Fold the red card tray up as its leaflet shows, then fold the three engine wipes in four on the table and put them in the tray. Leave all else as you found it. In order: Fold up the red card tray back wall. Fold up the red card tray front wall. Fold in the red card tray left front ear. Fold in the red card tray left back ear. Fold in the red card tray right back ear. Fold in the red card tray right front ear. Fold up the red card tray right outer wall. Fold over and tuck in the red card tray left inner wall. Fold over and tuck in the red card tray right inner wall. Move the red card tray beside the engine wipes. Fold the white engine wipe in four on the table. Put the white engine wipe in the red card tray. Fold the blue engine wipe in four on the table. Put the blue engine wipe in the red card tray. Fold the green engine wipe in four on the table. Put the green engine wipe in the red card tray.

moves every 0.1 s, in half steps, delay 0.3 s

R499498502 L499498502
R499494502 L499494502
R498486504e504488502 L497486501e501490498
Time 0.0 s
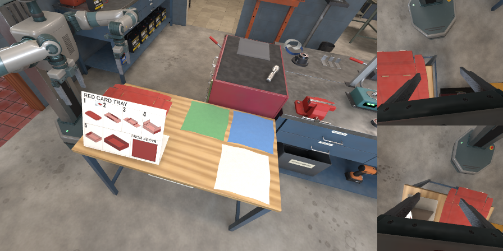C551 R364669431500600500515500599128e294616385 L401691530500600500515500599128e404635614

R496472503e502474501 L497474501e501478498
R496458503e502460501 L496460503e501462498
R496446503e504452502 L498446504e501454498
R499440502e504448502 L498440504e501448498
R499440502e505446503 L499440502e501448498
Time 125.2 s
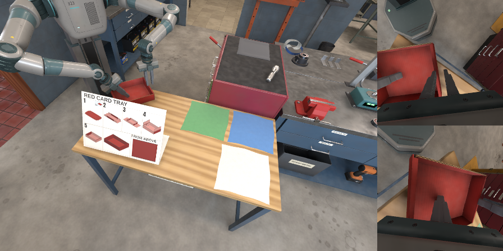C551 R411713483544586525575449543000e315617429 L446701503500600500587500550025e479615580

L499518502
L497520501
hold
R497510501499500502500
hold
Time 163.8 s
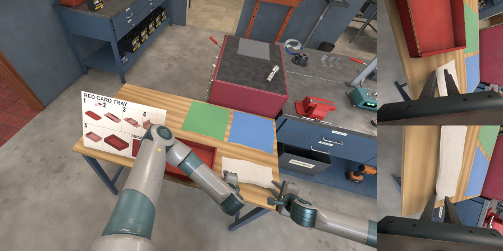C551 R619709330516578560520438576028e679627251 L560710343518573567518431570026e480630338

hold
hold
hold
hold
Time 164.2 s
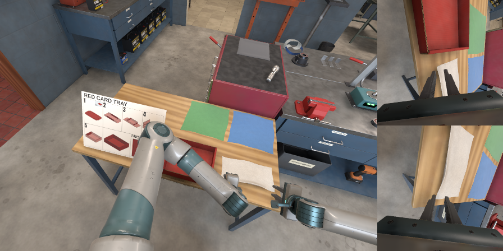C551 R617705324514583553515445582028e680623252 L559705337516578560513438577027e479628339

L498498499
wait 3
R497490512491488496503 L504492497496488494500
R496484527483476494504 L511486496491478487503
R496478538475466493500 L516482494486468482500
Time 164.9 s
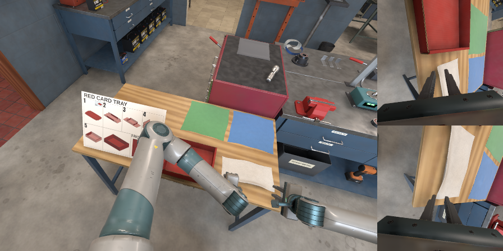C551 R617705325514584552515446583028e680622252 L559705337516579560513439578029e479627339

R495478539472464494500 L518482495484466482500
R493476539469462494500e477432544 L518482495484466482500
R495476539469462494503 L518482495485466480504
R495474539472462494500 L516480494485466480500
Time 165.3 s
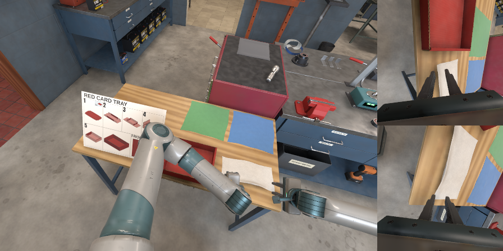C551 R617703328511588547504453588032e679617255 L561703337515580558501442581032e479629338

R495476539472464494500 L516482494485466480500
R495476539472464494500 L519482493485466480500e506514496
R495478539472462494504 L522484495485464480504e509514495
R489484537473460496500 L526490497487464481500e516516494
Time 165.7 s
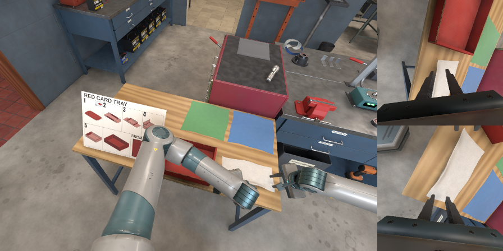C551 R616699336504595530479471594035e673605265 L565700336512585552475452584036e481633337

R481490535477458498500 L527496499486464482500
R472500536479458501500 L529502500488464483500
R466506535482458505505 L532504502490462484504
R462510533483456508500 L534506503490462484500
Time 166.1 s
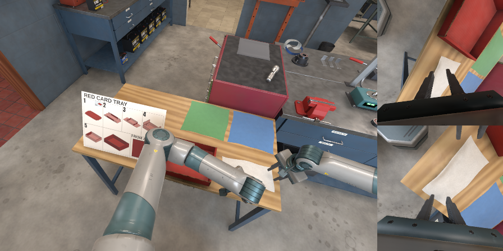C551 R615696343502599515458488590039e666601273 L569698336512587547452464580040e483635336

R462512533483456508500 L535506501490462484500
R462510533484456506500 L534506503490462484500
R463512531484456506504 L535506501490462484504
R462510533484456506500 L534506503490462484500
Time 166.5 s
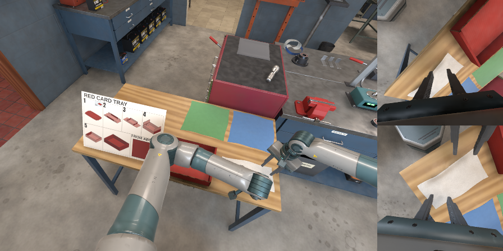C551 R610697349497600503436496577044e657604281 L575699336510590543432474569044e488640334

R463512531483456508500 L537506502490462484500
R465510532483456508500 L534506503490462484500
R465510532484458506504 L536506504490464484504e529518485
R465510532484456506500 L534506503490464484500e529518485
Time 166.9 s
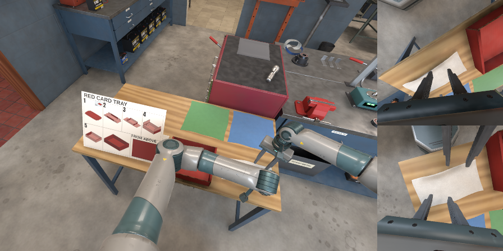C551 R604700355493599491418500558048e645610290 L581701337509592539416485553048e494645331

R468510531487458505500 L532506502490464484500e527516486
R475506519489470504500 L522504499492474489500e519514489
R487502509 L512500499
hold
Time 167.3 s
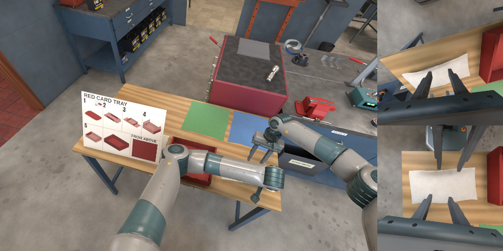C551 R598702361492597479406500535052e628615298 L587702337508593535406496533052e499649329

hold
hold
hold
hold
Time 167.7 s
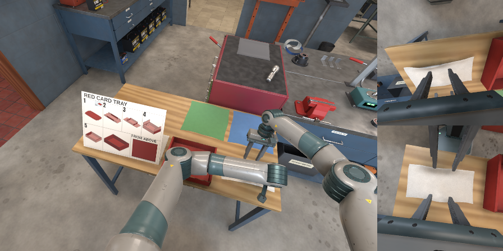C551 R596703363493596474403500526052e622617300 L589702338509594533403500525052e500649328

R497510496496498503500 L503520512509498495500
R494526493491496505500 L506540525514494493500
R492538489489494504500 L506552525514494493500
R490540489492496503500 L503546517
R491534487 L500532500
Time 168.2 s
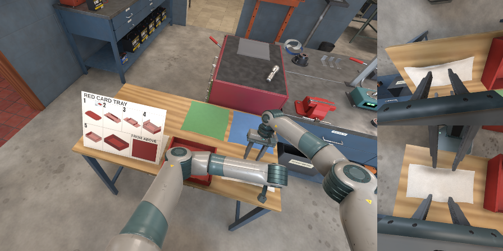C551 R596704363493596474403500525052e620619301 L590704339510593535403501524052e500651327

R493526486 L497520488
R495520487500498500500 L495512482
R498514490 L495508482
R499512493 L496506489
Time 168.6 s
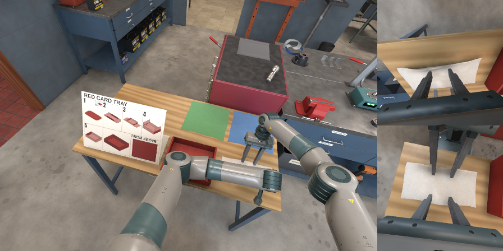C551 R595710362491595469403499523052e614624301 L591712341511591540403502522052e499655325

R500510496 L496506494
hold
R500504496
hold
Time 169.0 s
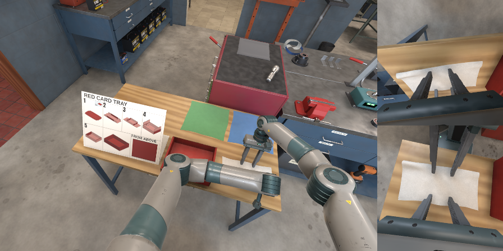C551 R594713361492595469403499522052e614626301 L590713339511591540403502522052e499656325

hold
R500502496500500500493 L499504497497500501493
hold
L501504498498500499500
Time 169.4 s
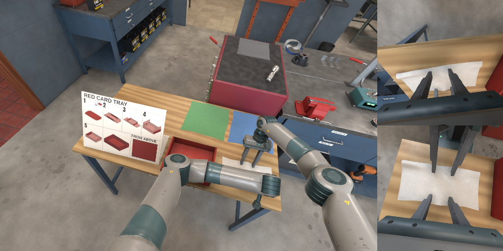C551 R594714361492595469402499522052e613626301 L590713339511591540403502522052e499656325

hold
R499502497502500501490 L501504498499500497492
R499502497502500501490
hold
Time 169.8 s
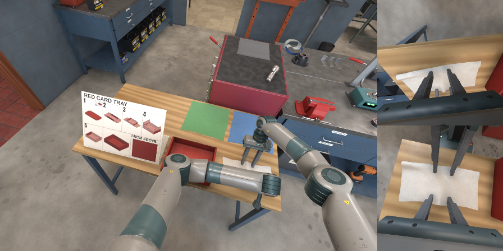C551 R595714361492595469402499522045e613626301 L590713339510591540403501522045e499656325

hold
R500502496499500502493 L499504497500500500492
hold
R500502496
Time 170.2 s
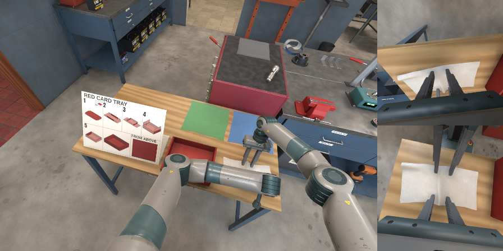C551 R594714361492595469402499522035e614626301 L590713339511591540403502522037e499656325

hold
hold
R500502496501502498492 L499504497498500499490
L499504497498500499490
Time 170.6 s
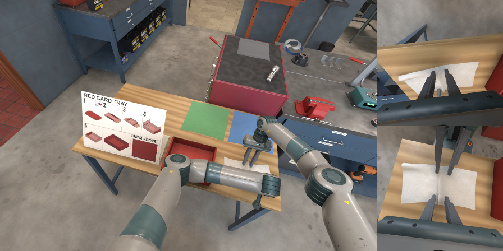C551 R594714361491595469402498522028e613626301 L590713339511591540403501522029e499656325

hold
R500502496500500500500
hold
R500502496500500500492 L499504497499500502493
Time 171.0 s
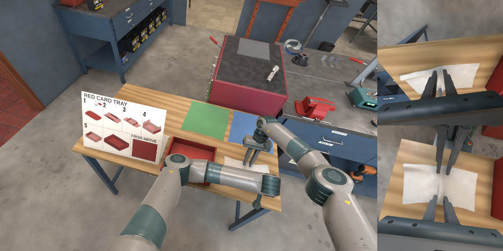C551 R594714361492595469403499523020e614626301 L590713339511591540403502522020e499656325

hold
hold
hold
R502502496500500500495 L499504497498500499495
hold
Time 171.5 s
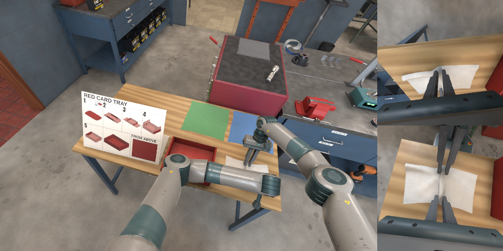C551 R594714361492595469403499523013e614626301 L590713339511591540403501522013e499656325

hold
hold
R500502496500500500495 L499504497500500500495
R500502496500500500495
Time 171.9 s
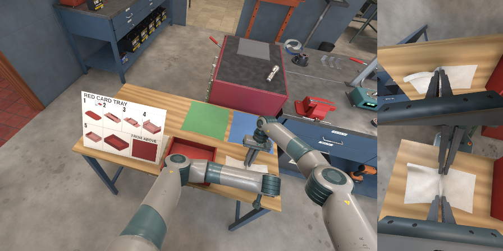C551 R594714361492595469403499522009e613626301 L590713339511591540403502522007e499656325

hold
hold
hold
hold
